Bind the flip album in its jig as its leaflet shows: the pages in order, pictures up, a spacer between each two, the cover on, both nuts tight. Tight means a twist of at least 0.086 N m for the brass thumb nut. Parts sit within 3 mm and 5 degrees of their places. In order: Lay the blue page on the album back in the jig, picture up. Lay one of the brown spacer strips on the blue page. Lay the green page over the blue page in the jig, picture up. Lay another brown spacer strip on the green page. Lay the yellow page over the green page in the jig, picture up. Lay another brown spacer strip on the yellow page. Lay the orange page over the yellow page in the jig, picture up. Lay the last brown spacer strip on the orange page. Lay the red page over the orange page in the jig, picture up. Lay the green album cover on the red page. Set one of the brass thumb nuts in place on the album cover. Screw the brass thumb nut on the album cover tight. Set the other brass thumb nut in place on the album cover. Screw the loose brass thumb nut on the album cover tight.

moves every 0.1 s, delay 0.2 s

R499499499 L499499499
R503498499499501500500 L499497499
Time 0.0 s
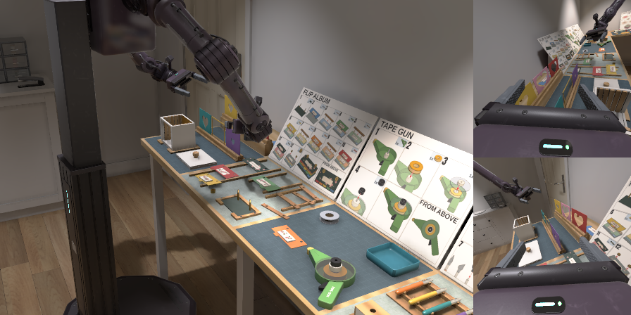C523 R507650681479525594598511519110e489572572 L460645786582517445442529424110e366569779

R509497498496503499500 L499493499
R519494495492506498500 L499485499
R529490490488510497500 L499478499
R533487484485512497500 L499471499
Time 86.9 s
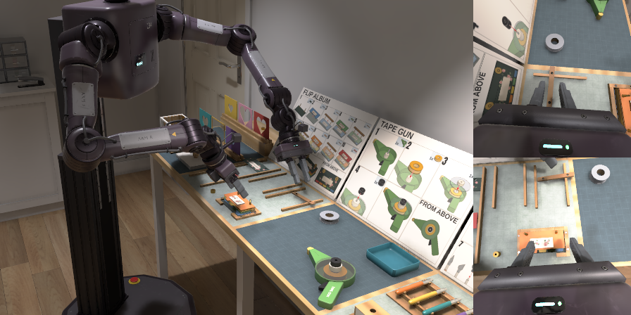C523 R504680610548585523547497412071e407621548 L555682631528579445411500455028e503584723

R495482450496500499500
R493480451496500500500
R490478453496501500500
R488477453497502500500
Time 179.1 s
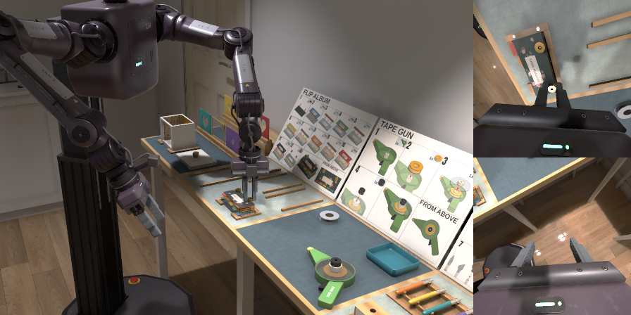C523 R456663526550587502505500400071e369548532 L512687611501600491599500513016e502579680

L501499500500556500500
L500499500500555500500e492499484
L500499500500556499500e493510490
L500499500500557500500e492514489
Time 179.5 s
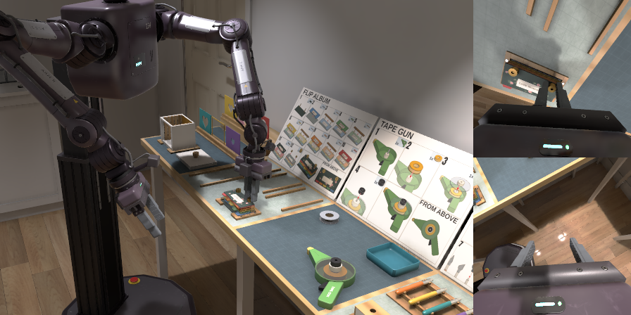C523 R456663526550587502505500400071e369548532 L513688611493600495566500425016e499572673

L499499500499557500500e493514489
L499499500499557500500e492514490
L498500500500558500500e490513488
L498499500500558500500e491509488
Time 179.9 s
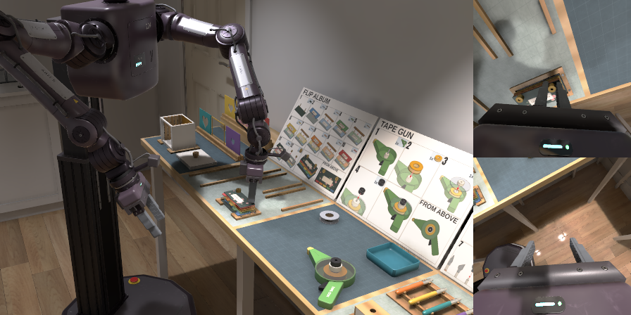C523 R456663526550587502505500400071e369548532 L513687610491600501486500401015e497577669

L497499500500558500500e492506492
L498499500499558500500e496503492
L497499501499557500500e498499496
L497499502500558500500e499498498
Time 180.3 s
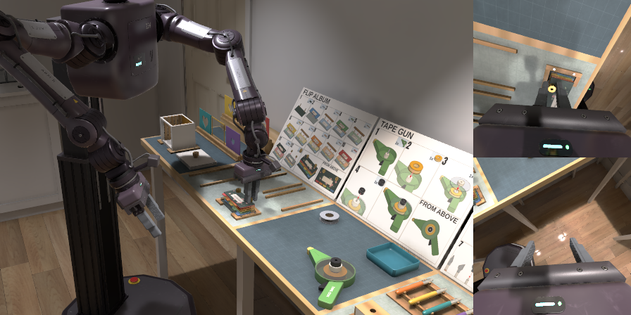C523 R456663526550587502505500400071e369548532 L512687609495600508414500448015e494580665

L498499502500558500500e501497499
L498499502500558500500e502494502
L498499502500557500500e503494505
L498499503500555501508
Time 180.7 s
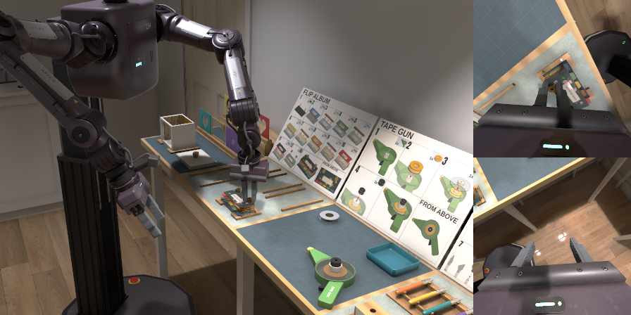C523 R456664526550587502505500400071e369548532 L512688609503600508406500534016e494579665

L498499502500536501500
hold
L499499501
L500499502500497500500
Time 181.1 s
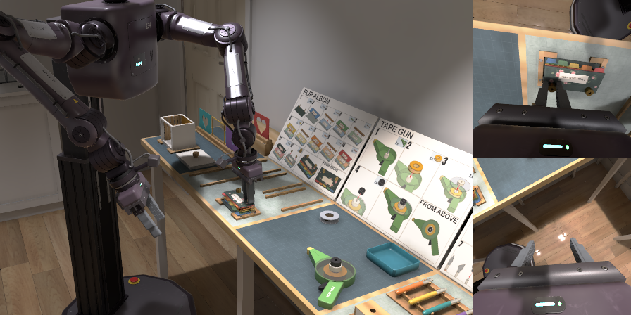C523 R456663526550587502505500400071e369548532 L511688610507600504454500589016e496575667

L500500501499478500500
L500499500499456501500
L501499501499446501500
L501499502499445500500
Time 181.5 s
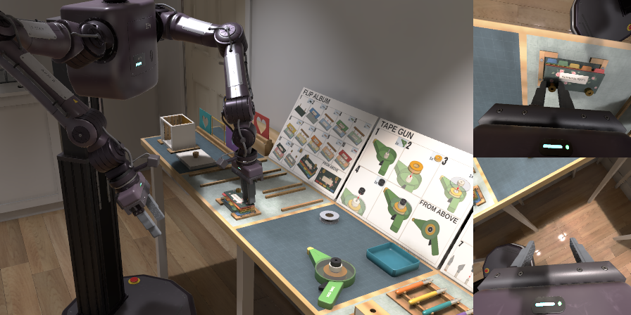C523 R456663526550587502505500400071e369548532 L511688609507600505443500582023e496576667

L500500502499445500500
L500500502499444500500
L500499502499444500500
L500499503498444499500
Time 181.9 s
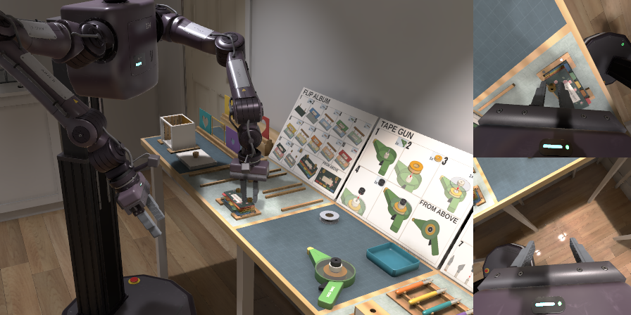C523 R456663526550587502505500400071e369548532 L512688609501600506401500512023e495583669

L500499503498445499500
L499499502499445499500
L499499502500444499500
L499499502500444499500
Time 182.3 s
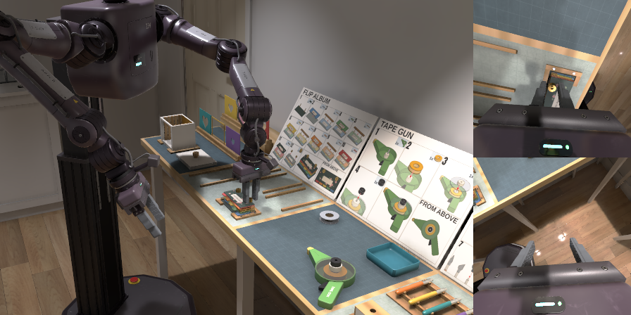C523 R456663526550587503505500400071e369548532 L512688610497600503426500433023e496589674

L499499502499444498500
L498500502500444498500
L498500502500444499500
L499499501500444499500
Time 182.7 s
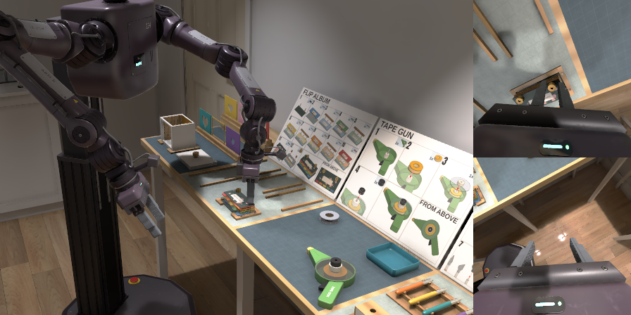C523 R456663526550587502505500400071e369548532 L512687610498600500503500400023e496595678

L499499501501444499500
L499499501501444499500
L499499501501444500500
L499499501500445500500
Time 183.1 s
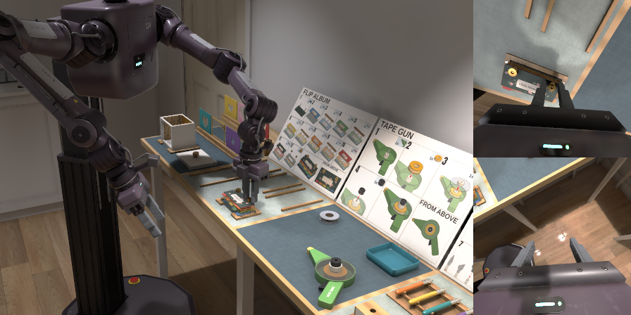C523 R456663526550587502505500400071e369548532 L512687610500600500577500437023e494600680

L498500501500445500500
L499500502500444500500
L499499501500444500500
L499499501500444500500
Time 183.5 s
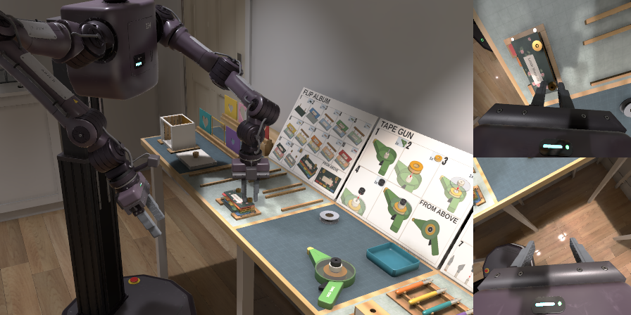C523 R456663526550587502505500400071e369548532 L512688610500600500599500517023e491605679

L499499501500444500500
L499499502500447500489
L499499502500466499500
L499499501500487499500
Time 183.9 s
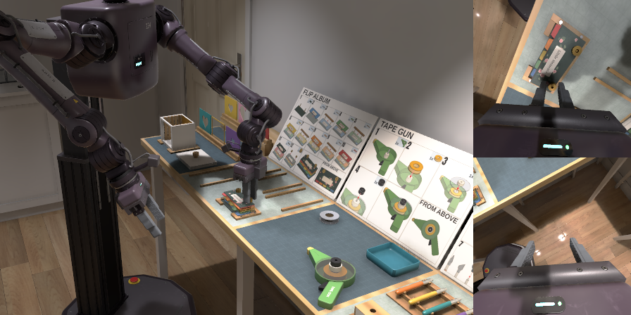C523 R456663526550587502505500400071e369548532 L512688610499600500551500586023e488609679

hold
hold
hold
hold
